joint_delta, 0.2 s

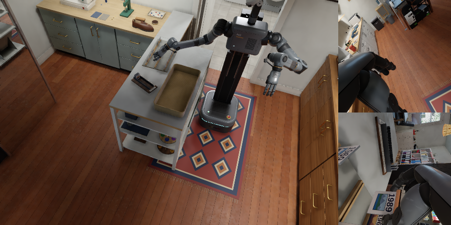R joints -31 17 47 106 32 -36 -50, 222 -750 103, 1 -71 -71, 99 -11 12, 30, tips 17 14 124, 26 76 125, 6 44 70, -13 40 63. L joints 45 60 -23 124 54 -96 52, 570 208 380, 0 0 -100, -100 0 0, 96, tips 17 13 122, 29 -106 123, 6 -107 125, -18 -107 121. Torso joints 734. Base. Camera 1910 -186 1583, -59 -13 -79, -29 96 6

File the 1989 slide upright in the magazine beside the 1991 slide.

R577533513471432438541485t500503500i500497500m500500500r500500500 L501499498497499501499500 B500500500
